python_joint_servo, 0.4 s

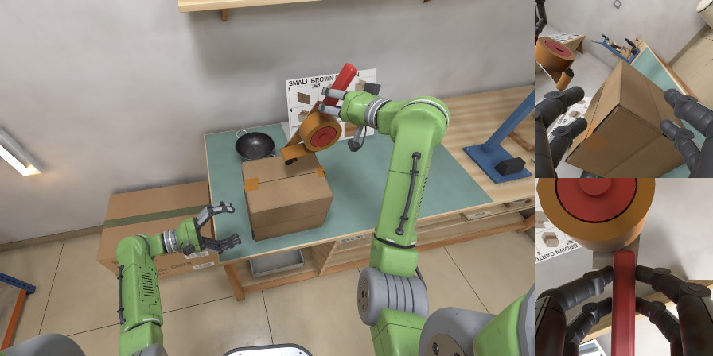R joints 14 -10 63 85 60 -93 -63, 647 -205 1203, 86 32 -40, -19 92 34, 15, tips 19 -15 146, 18 16 146, -18 15 145, -18 -16 145. L joints 20 -21 43 58 123 -114 -26, 463 70 935, 28 -96 -7, -58 -11 -81, 80, tips 18 48 147, 18 -48 147, -18 -48 147, -18 48 147. Torso joints 754. Base. Head -4 52. Camera 109 -7 1593, 61 -4 -79, -7 -100 0
right.servo_j([0.244, -0.167, 1.094, 1.485, 1.045, -1.627, -1.105])
right.gripper.move(0.015)
right.move_thumb(0.019, -0.015, 0.146)
right.move_index(0.018, 0.016, 0.146)
right.move_middle(-0.018, 0.015, 0.145)
right.move_ring(-0.018, -0.016, 0.145)
left.servo_j([0.351, -0.365, 0.749, 1.020, 2.147, -1.991, -0.461])
left.gripper.move(0.080)
left.move_thumb(0.018, 0.048, 0.147)
left.move_index(0.018, -0.048, 0.147)
left.move_middle(-0.018, -0.048, 0.147)
left.move_ring(-0.018, 0.048, 0.147)
torso.move(0.754)
base.move(0.000, 0.000, 0.000)
head.move(-0.068, 0.905)

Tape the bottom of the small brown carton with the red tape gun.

right.servo_j([0.243, -0.169, 1.095, 1.486, 1.047, -1.625, -1.098])
right.gripper.move(0.000)
right.move_thumb(0.019, 0.017, 0.126)
right.move_index(0.018, -0.029, 0.116)
right.move_middle(-0.018, -0.027, 0.117)
right.move_ring(-0.018, 0.031, 0.109)
left.servo_j([0.351, -0.365, 0.748, 1.020, 2.147, -1.991, -0.462])
left.move_thumb(0.018, 0.049, 0.147)
left.move_middle(-0.018, -0.047, 0.147)
left.move_ring(-0.018, 0.049, 0.147)
